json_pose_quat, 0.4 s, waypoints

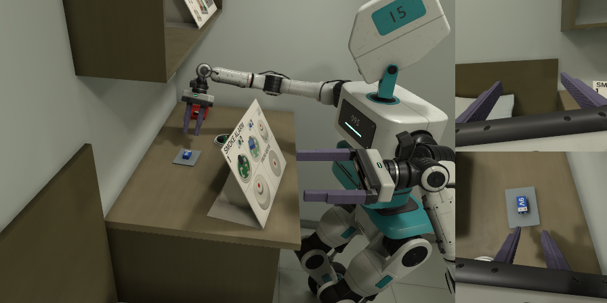R 613 -449 78, 27 34 -90, 76 -65 -2, 45. L 473 340 370, 96 -27 -7, -26 -96 7, 128. Base. Camera 802 949 814, -21 -84 -51, -97 22 4
{"right": {"position": [0.613, -0.449, 0.078], "rotation": [0.103, -0.886, -0.406, -0.197], "gripper": 0.045}, "left": {"position": [0.473, 0.340, 0.370], "rotation": [0.118, 0.728, -0.073, 0.672], "gripper": 0.128}, "base": [0.000, 0.000, 0.000]}

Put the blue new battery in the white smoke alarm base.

{"right": {"position": [0.630, -0.386, 0.071], "rotation": [0.143, -0.812, -0.521, -0.223]}}
